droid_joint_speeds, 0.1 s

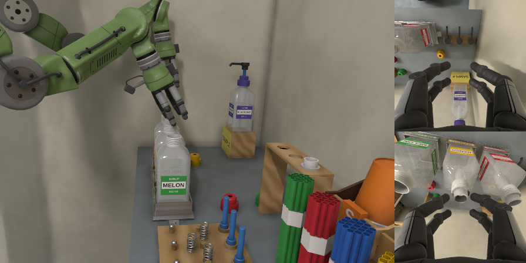R joints -36 -9 30 97 127 116 80, 484 23 971, 46 4 -89, -6 100 1, 38, tips 18 -27 147, 18 27 147, -18 27 146, -18 -27 146. L joints 17 -4 50 77 126 147 9, 527 315 1025, 21 -2 -98, 11 99 0, 36, tips 18 26 147, 18 -26 146, -18 -26 146, -18 26 146. Torso joints 804. Base. Camera 314 -778 1156, 27 92 -27, 96 -27 5

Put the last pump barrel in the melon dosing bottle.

[0.03, -0.01, 0.22, 0.03, -0.19, 0.35, -0.28, 0.70, 0.000, 0.000, 0.000, 0.000, 0.000, 0.000, 0.000, 0.000, 0.000, 0.000, 0.000, 0.000, 0.00, 0.00, 0.00, 0.00, 0.00, 0.00, 0.00, 0.71, 0.000, 0.000, 0.000, 0.000, 0.000, 0.000, 0.000, 0.000, 0.000, 0.000, 0.000, 0.000, 0.000, 0.000, 0.000, 0.00]
